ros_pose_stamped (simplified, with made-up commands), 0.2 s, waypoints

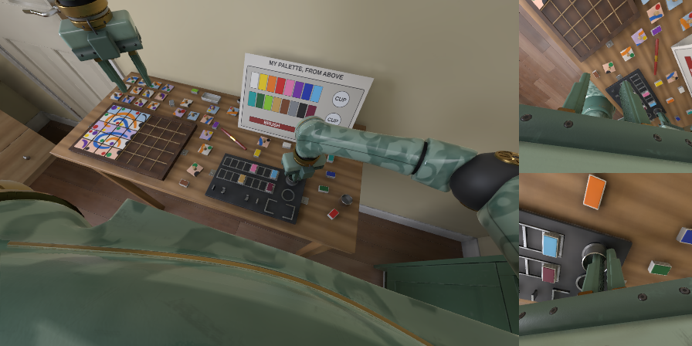R 419 -8 32, 1 0 -100, 50 -86 0, 6. L 392 411 297, -1 0 -100, 65 -76 0, 44. Base. Camera 117 20 583, 44 15 -88, 31 -95 0
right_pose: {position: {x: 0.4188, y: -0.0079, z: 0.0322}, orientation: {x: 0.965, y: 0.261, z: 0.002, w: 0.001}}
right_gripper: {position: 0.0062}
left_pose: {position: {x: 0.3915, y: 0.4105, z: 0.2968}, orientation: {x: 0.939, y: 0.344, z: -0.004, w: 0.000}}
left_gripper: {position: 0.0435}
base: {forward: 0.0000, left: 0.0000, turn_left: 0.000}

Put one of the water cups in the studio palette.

right_pose: {position: {x: 0.4191, y: -0.0077, z: 0.0287}, orientation: {x: 0.965, y: 0.261, z: 0.002, w: 0.006}}
right_gripper: {position: 0.0162}
left_pose: {position: {x: 0.3919, y: 0.4105, z: 0.2968}, orientation: {x: 0.939, y: 0.344, z: -0.005, w: 0.000}}
